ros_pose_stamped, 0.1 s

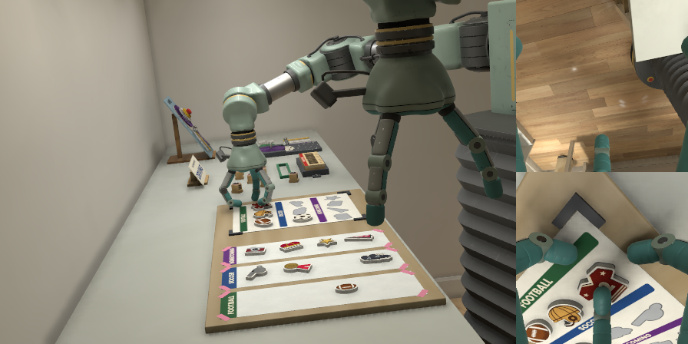R 468 -560 839, 0 0 -100, -100 5 0, 48, tips 0 -32 132, 28 16 133, -27 16 132. L 530 274 1057, 0 0 -100, 0 -100 0, 142, tips 0 82 147, 71 -41 147, -71 -41 147. Base. Camera 893 867 1251, -29 -93 -22, -94 32 -11
right_pose: {position: {x: 0.4677, y: -0.5603, z: 0.8389}, orientation: {x: 0.689, y: -0.725, z: -0.002, w: 0.000}}
right_gripper: {position: 0.0481}
right_thumb: {thumb_x: 0.0000, thumb_y: -0.0320, thumb_z: 0.1323}
right_index: {index_x: 0.0279, index_y: 0.0164, index_z: 0.1331}
right_middle: {middle_x: -0.0275, middle_y: 0.0161, middle_z: 0.1315}
left_pose: {position: {x: 0.5300, y: 0.2736, z: 1.0573}, orientation: {x: 1.000, y: 0.000, z: -0.001, w: 0.000}}
left_gripper: {position: 0.1421}
left_thumb: {thumb_x: 0.0000, thumb_y: 0.0820, thumb_z: 0.1466}
left_index: {index_x: 0.0711, index_y: -0.0411, index_z: 0.1465}
left_middle: {middle_x: -0.0711, middle_y: -0.0411, middle_z: 0.1465}
base: {forward: 0.0000, left: 0.0000, turn_left: 0.000}

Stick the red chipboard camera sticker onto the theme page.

right_pose: {position: {x: 0.4677, y: -0.5605, z: 0.8362}, orientation: {x: 0.689, y: -0.725, z: 0.000, w: 0.001}}
right_gripper: {position: 0.0484}
right_thumb: {thumb_x: 0.0000, thumb_y: -0.0318, thumb_z: 0.1323}
right_index: {index_x: 0.0282, index_y: 0.0167, index_z: 0.1333}
right_middle: {middle_x: -0.0284, middle_y: 0.0160, middle_z: 0.1335}
left_pose: {position: {x: 0.5302, y: 0.2736, z: 1.0572}, orientation: {x: 1.000, y: 0.000, z: -0.001, w: 0.001}}
